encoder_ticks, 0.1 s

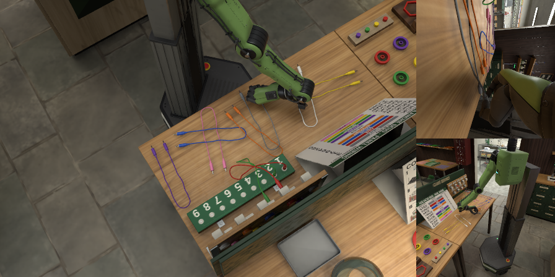R joints 25 4 24 -113 113, 256 -194 854, -59 53 -61, -70 -71 6, 0, tips 18 36 106, 18 59 107, 6 44 68, -10 41 60. Torso joints 933. Base. Camera 401 -1023 2512, -15 33 -93, 96 26 -6
2337,2098,2326,762,3338,0,18,36,106,18,59,107,6,44,68,-10,41,60,933,0,0,2048

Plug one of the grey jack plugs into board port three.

2345,2099,2315,741,3340,0,19,44,101,20,51,103,6,44,65,-10,42,58,933,0,0,2048
